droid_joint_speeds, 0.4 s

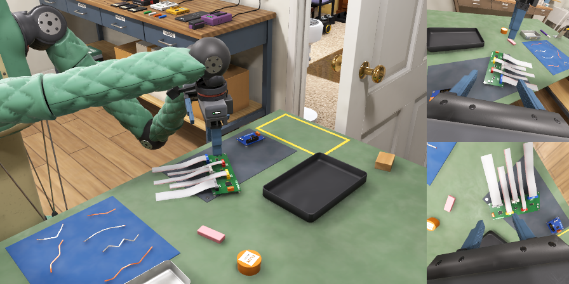R joints 93 -3 -82 54 -92 97 2, 922 220 135, 0 1 -100, -82 57 1, 60. L joints 25 25 8 120 55 -87 166, 779 344 108, 72 -49 -50, -56 -83 0, 86. Torso joints 567. Camera 1585 -418 670, -62 60 -50, 71 70 -4

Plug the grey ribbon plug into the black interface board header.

done
